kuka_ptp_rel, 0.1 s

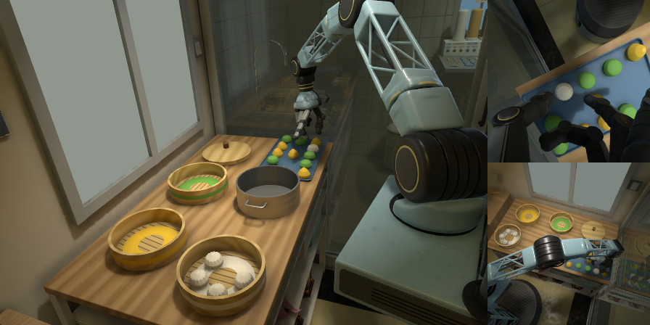R joints 52 53 12 72 -14 68 -112, 592 -559 101, -19 9 -98, 26 96 4, 54, tips 0 -38 175, 30 129 153, 0 39 178, -30 -25 119. Torso joints 486. Camera 11 672 654, 55 -70 -45, -81 -58 -8

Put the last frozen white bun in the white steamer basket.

PTP_REL {A1 -0.02, A2 0.61, A3 -0.15, A4 -0.57, A5 0.03, A6 0.00, A7 0.24}
